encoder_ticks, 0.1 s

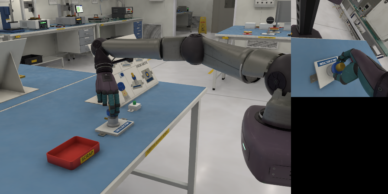R joints 46 87 84 42 -51 108 -120, 586 -185 67, 1 0 -100, -51 86 0, 36, tips 15 21 124, 24 72 126, 6 73 125, -10 43 56, -22 42 51. Torso joints 652. Base. Camera 231 711 444, 24 -92 -32, -97 -25 -1
2568,3035,2999,2524,1462,3277,682,36,15,21,124,24,72,126,6,73,125,-10,43,56,-22,42,51,652,0,0,2048

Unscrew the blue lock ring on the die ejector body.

2565,3035,2998,2520,1461,3283,680,21,17,54,113,21,53,121,6,56,120,-11,43,56,-21,41,51,652,0,0,2048
